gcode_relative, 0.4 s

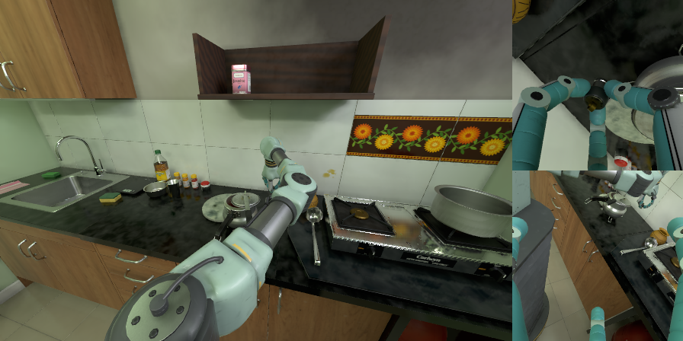R 331 -106 403, -12 94 -32, 99 8 -13, 142, tips 0 -82 147, 71 41 147, -71 41 147. L 527 671 201, 20 20 -96, -68 -68 -28, 18, tips 0 16 145, 15 -8 145, -15 -8 145. Camera 75 80 617, 48 78 -40, 85 -52 0

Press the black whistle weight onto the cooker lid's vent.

T2 G91 G1 X-66.9 Y25.4 Z36.8 A0.0 B0.0 C0.0 S20.6
